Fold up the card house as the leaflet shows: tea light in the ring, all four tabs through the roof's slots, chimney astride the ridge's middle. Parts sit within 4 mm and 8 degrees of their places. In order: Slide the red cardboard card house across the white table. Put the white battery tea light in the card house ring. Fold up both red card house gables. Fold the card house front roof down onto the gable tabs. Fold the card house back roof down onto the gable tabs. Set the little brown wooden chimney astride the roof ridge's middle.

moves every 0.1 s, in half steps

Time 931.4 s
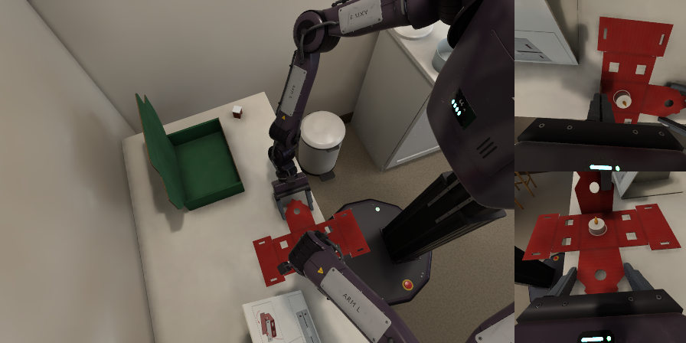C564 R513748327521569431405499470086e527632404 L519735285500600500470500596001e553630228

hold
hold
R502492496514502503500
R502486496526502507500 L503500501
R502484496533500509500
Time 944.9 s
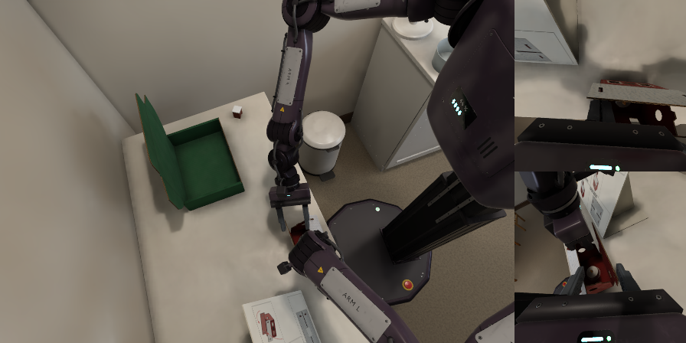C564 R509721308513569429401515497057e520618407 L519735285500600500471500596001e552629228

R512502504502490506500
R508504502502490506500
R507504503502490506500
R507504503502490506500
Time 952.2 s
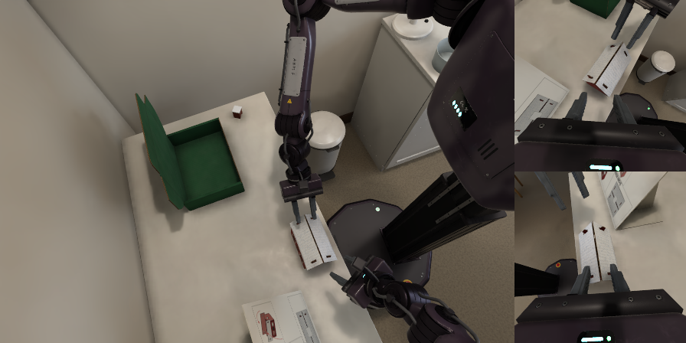C564 R517719316512577437402500480043e520613411 L536714280459581542571500571048e589611195

R482466580513522501500
R477474583511528502500
R472486577507532503500
R468496570501534502500
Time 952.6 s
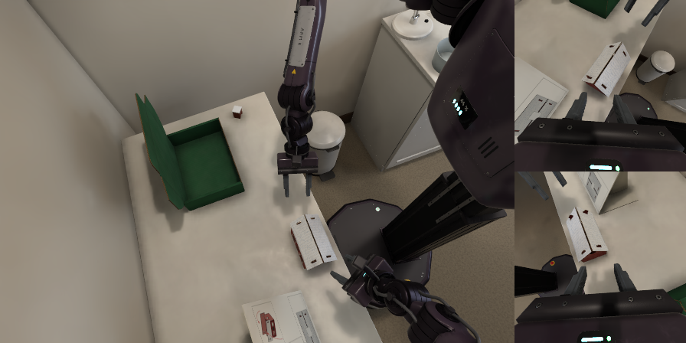C564 R511715333498581441400499502051e528606425 L537714280459581541571500571048e589611195

R467502566498536501500
R467504566497538502503
R468504567498538504500
R469504569499538503500
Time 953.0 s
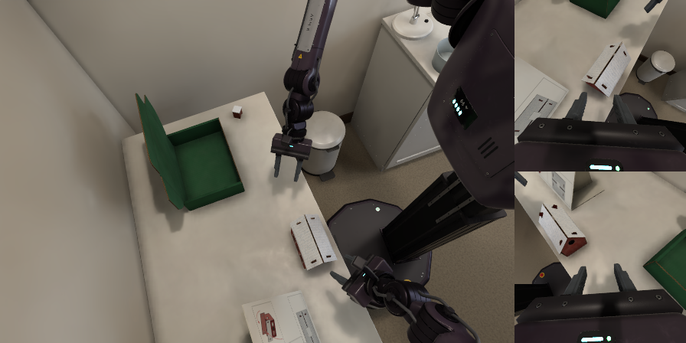C564 R503716348480580443405498531053e538606435 L536714280459581541571500571048e589611195

R469506569498538501500
R467506568498538501500
R467506568499538503500 L502500499
R468508567499536503500
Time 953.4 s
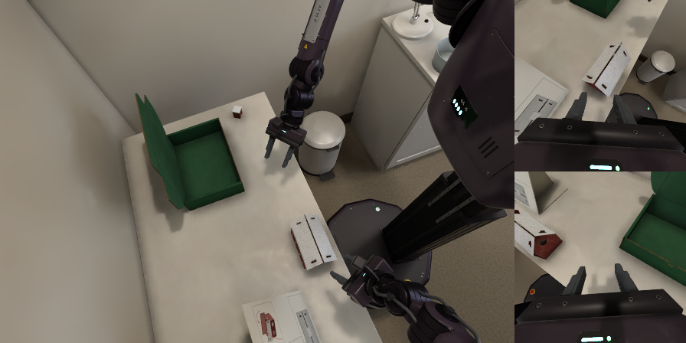C564 R495717363463579451418497557054e545605440 L536714280459581541571500571048e589611195

R469510569498536504500
R470510571498538504503
R470510571499538503500
R469510569498538501504
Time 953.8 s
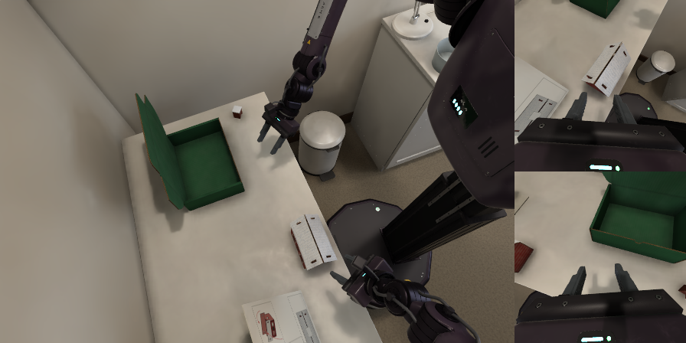C564 R487720379449578462437497578054e549605442 L537714280459581541571500571048e589611195

R469512569498538501500
R470514571499538503500
R470514571499538503500e492504496
R473516571499538503500
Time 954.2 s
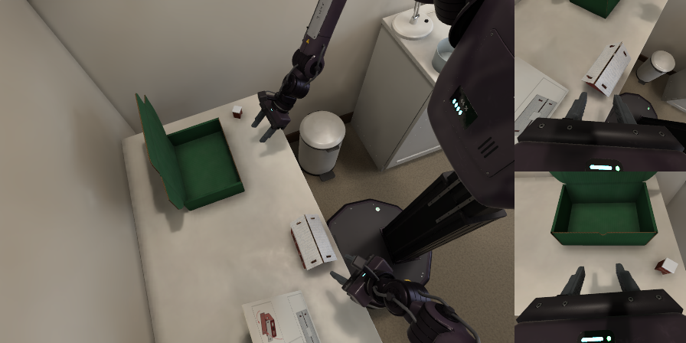C564 R480723394440576477462498593058e550606442 L537714280459581541571500571048e589611195

R470514571499538503500
R473516571499536503500
R473516571499536503503
R473518571498538501500
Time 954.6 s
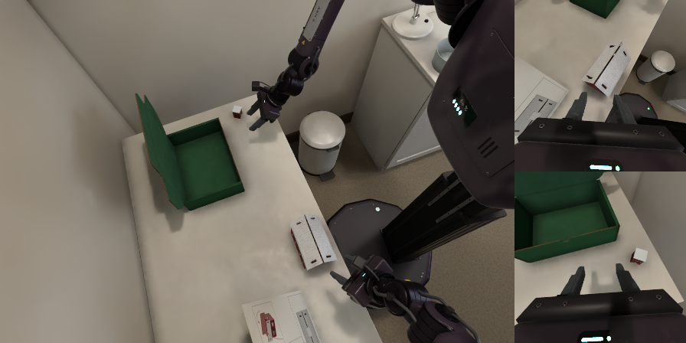C564 R473727410435575494490498599058e549609441 L536714280459581541571500571048e589611195

R473518571498538501500
R476520572499538503500
R477520566499536503500
R479518562501532502500
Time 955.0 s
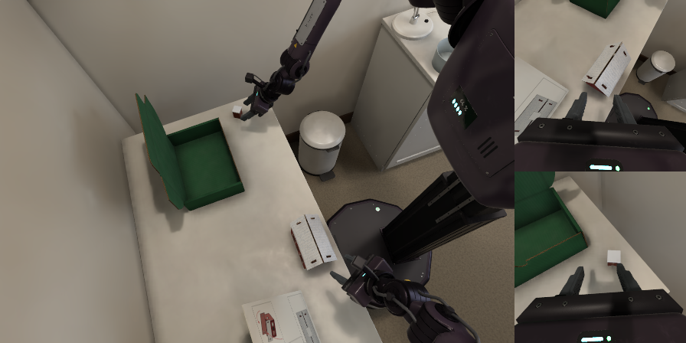C564 R467732426434574512518500598061e546613438 L536714280459581541571500571048e589611195

R485512549501526502500
R491508533500518500500
R495504518500510500500
hold
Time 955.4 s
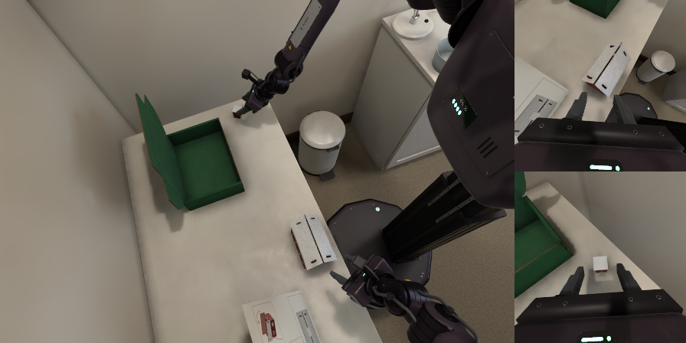C564 R464734432436574520529500596061e545616436 L536714280459581541571500571048e589611195

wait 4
L503500498
hold
hold
hold
R492514503
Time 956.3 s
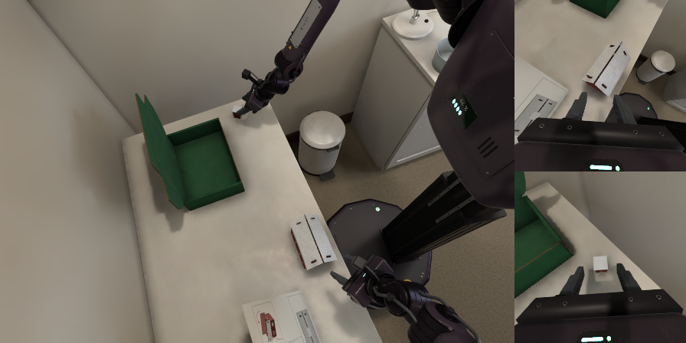C564 R465734432436574520529500596061e545616436 L537715280459581541571500571048e589611195

R483530507 L502500499
R479536505e474534465
R480534506 L502500499
R482528505
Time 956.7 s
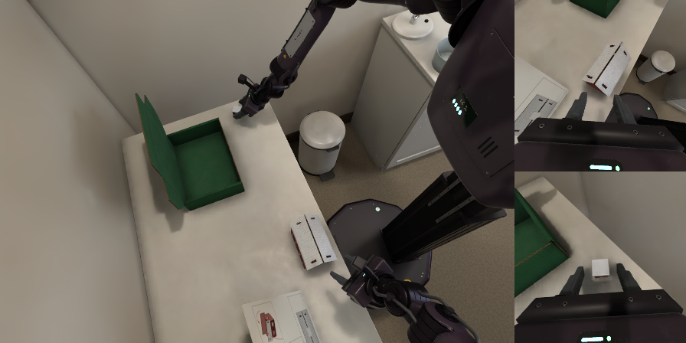C564 R460742433436574520529500596061e540623429 L536715280459581541571500571048e589611195

R491520504
R496508501
hold
hold
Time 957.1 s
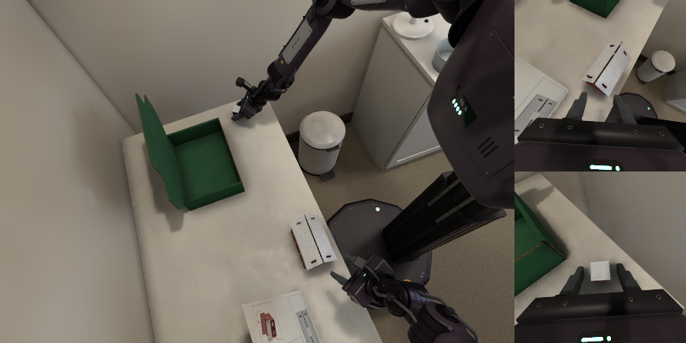C564 R458745434436574520529500596061e539626426 L537715280459581541571500571048e589611195

R503498501500500500495
hold
hold
hold
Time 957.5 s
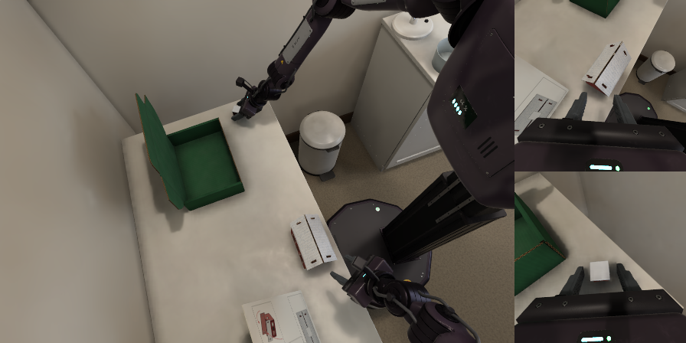C564 R458745434436574520529500596056e539626426 L537715280459581541571500571048e589611195

R502496499
R502496499500500500495
hold
R502498499500500500495
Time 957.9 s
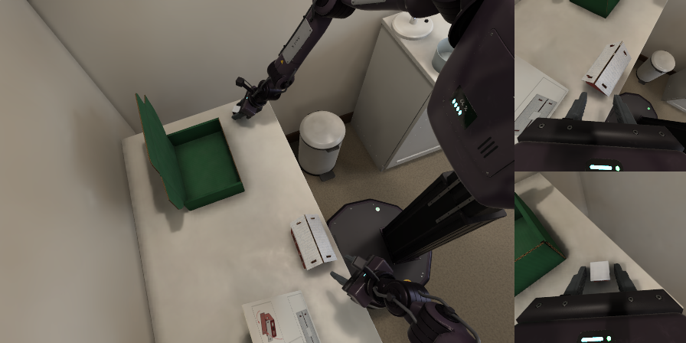C564 R458745434436574519529500596046e539626426 L537715280459581541571500571048e589611195

hold
R502498499501500502495
hold
R502498499500500500495
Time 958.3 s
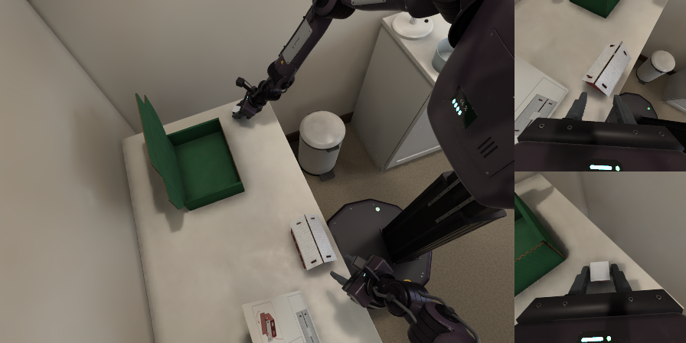C564 R458745434436574520529500596036e539626426 L537715280459581541571500571048e589611195

hold
R502498499500500500495
hold
R503498498500500500495
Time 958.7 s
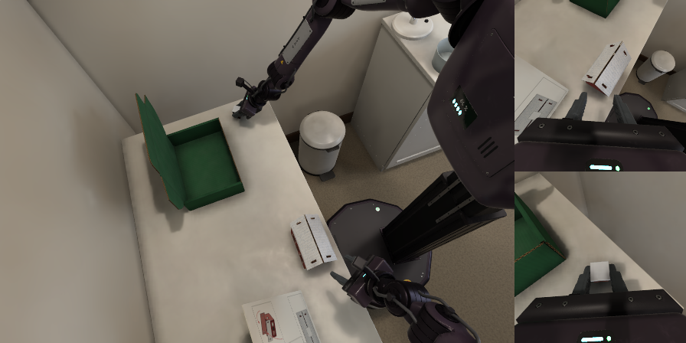C564 R458745434436574520529500596032e539626426 L537715280459581541571500571048e589611195

hold
hold
R503494501
R503476498500498500500
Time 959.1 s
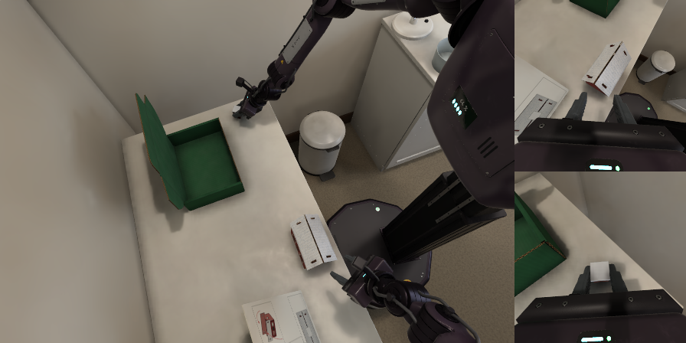C564 R458744434436574520529500596031e539626426 L537715280459581541571500571048e589611195

R505456489500496500500
R514446464500484500500
R525446437500472500500
R532448423500466500500
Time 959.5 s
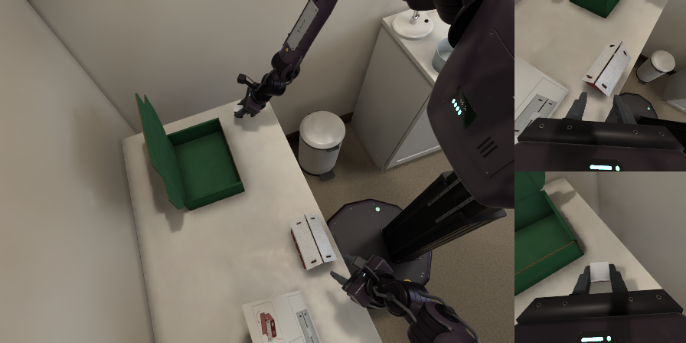C564 R462733425434575510515499599031e542616434 L537715280459581541571500571048e589611195

R533448417498464501500
R532452416498462501500
R534456414500462500500
R536460413500462500500
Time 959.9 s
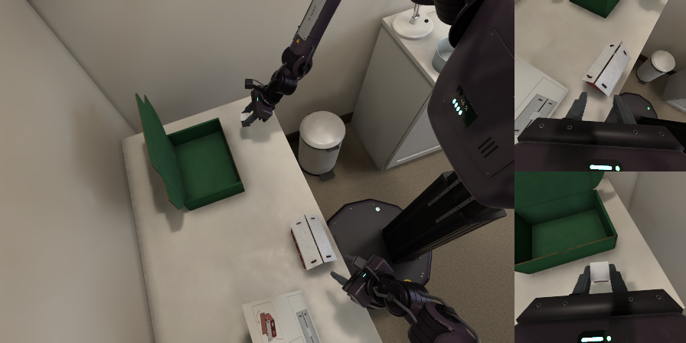C564 R469723406434574491486499599031e548609440 L537715280459581541571500571048e589611195

R537462415498462501500e509478510
R537466415498462501500
R535468416500462500500
R538472417500462500500
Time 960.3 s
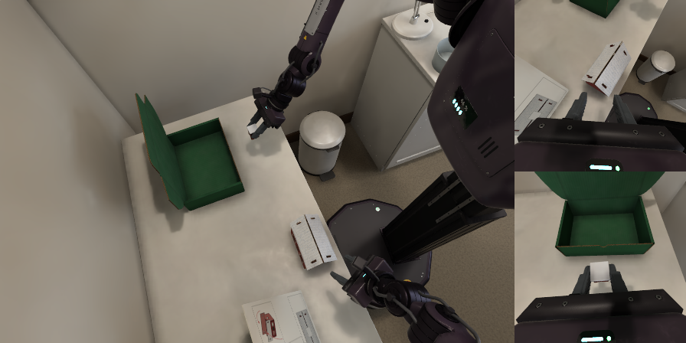C564 R477716388439574473458499591031e550604443 L537715280459581541571500571048e589611195

R538474417500462500500
R538478417500462500500
R538480417499462498500
R538482417499464498500
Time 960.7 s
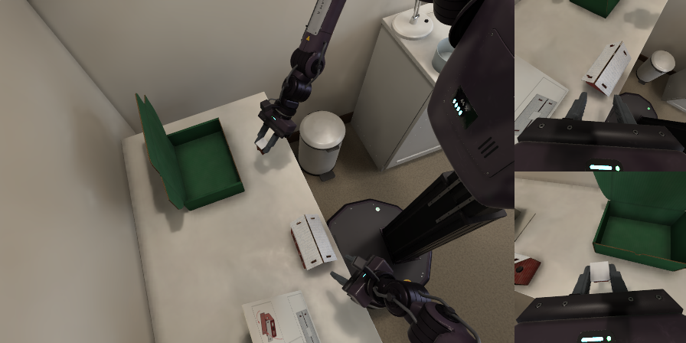C564 R486711370450574456434500575031e550603443 L537715280459581541571500571048e589611195

R541484417500464500500e475498488
R541488417498462501500e469502482
R539490418500462500500
R542492419500462500500
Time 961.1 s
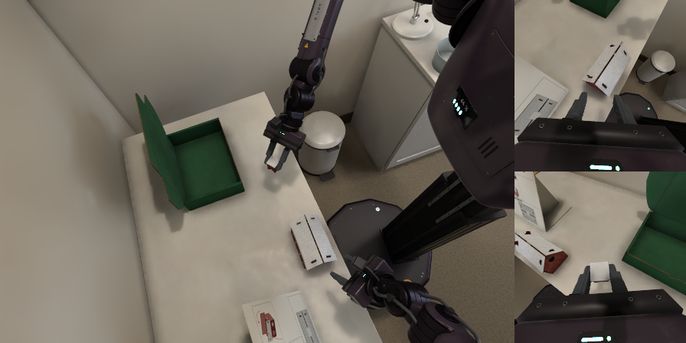C564 R495709351464574444416500554031e545604440 L537715280459581541571500571048e589611195

R540494420500464500500
R541496422500464500500
R541498422500462500500
R541500422500462500500
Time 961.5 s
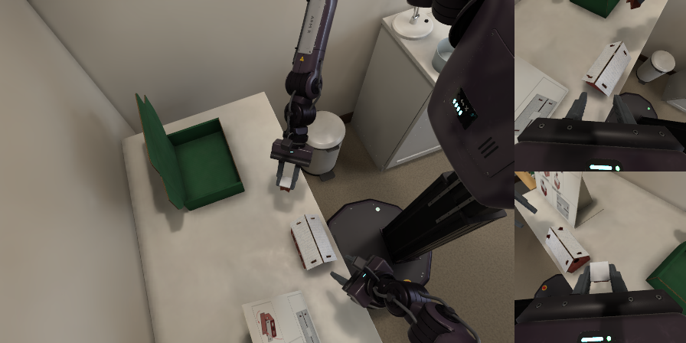C564 R504709334481574436404499527031e537606433 L537715280459581541571500571048e589611195

R541502422500464500500e448510451
R541504422500464500500
R541504422500462500500
R542506423500462500500
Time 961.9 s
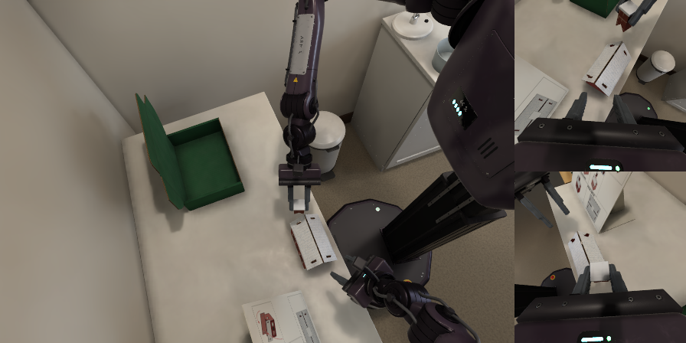C564 R513710317500574433400499499031e526609422 L537715280459581541571500571048e589611195

R542508426500464500500
R540510430500466500500
R535510438500468500500
R526514456500478500500
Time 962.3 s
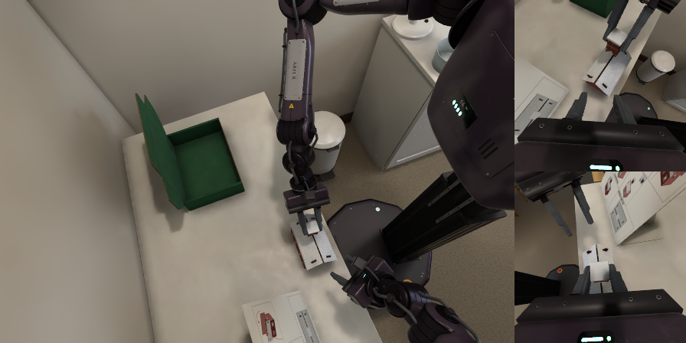C564 R521713302517574435403500474031e518612407 L537715280459581541571500571048e589611195

R515518476500488500500
R508514490500494500500
R504504499
hold
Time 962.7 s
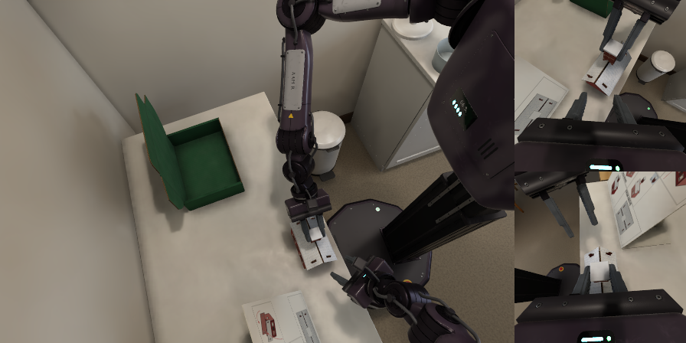C564 R522715299520574436404500470031e517614402 L537715280459581541571500571048e589611195

hold
hold
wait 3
R501500504
hold
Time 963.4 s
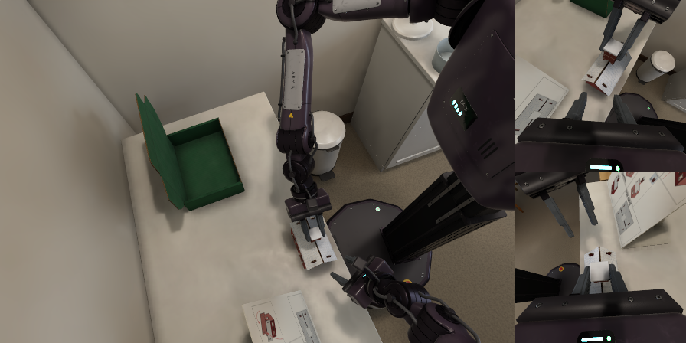C564 R522715300519574436404500471031e517614402 L537715280459581541571500571048e589611195

hold
hold
R501510502500500500504
R500522500
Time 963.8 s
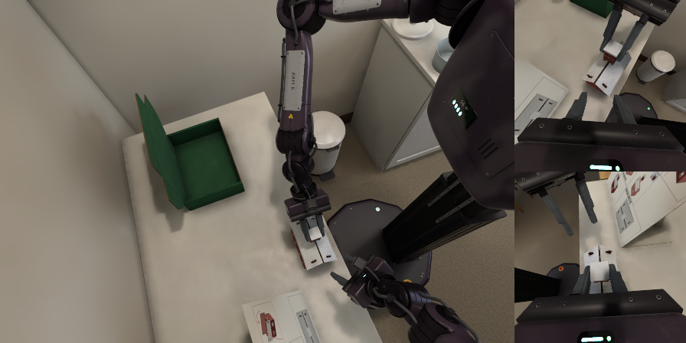C564 R522717300520575436404500471031e517615402 L537715280459581541571500571048e589611195

R502522499
R503514501500500500521
R502506503
hold
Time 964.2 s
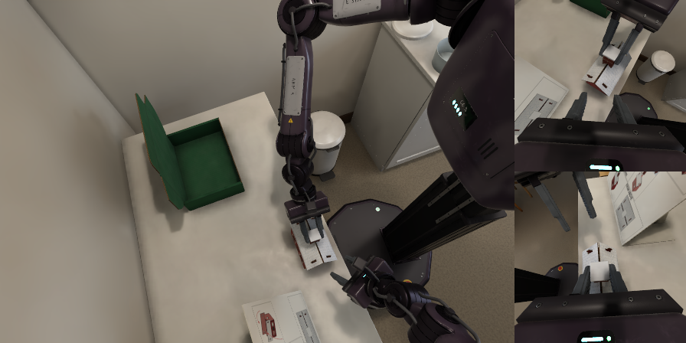C564 R522720300520575436404500471031e517617400 L537715280459581541571500571048e589611195

hold
hold
hold
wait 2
R501496502
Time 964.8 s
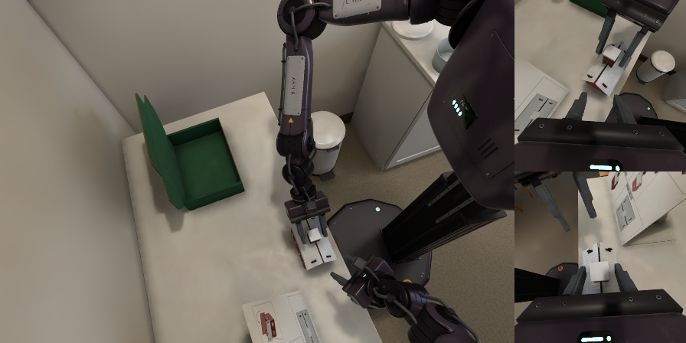C564 R522720300520575436404500471052e517617400 L537715280459581541571500571048e589611195

R500482507
R498462516 L503496501
R495444525 L508482497
R492434532e502450539 L512468492
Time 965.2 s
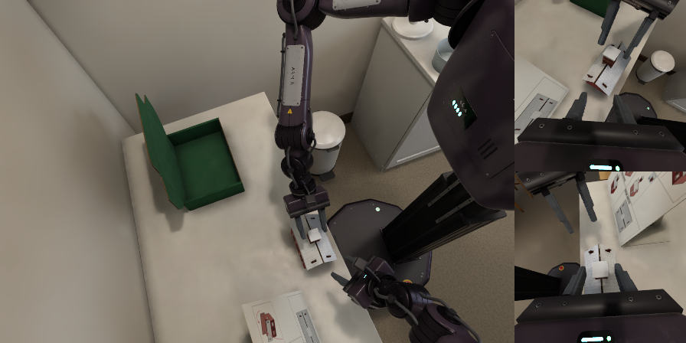C564 R521713303519575436404500471052e517612405 L537713279459581542571500571048e591610195

R493432536e506448542 L512460489
R493434536e512452543 L513460491
R494446533 L512464492
R494462523 L509470492
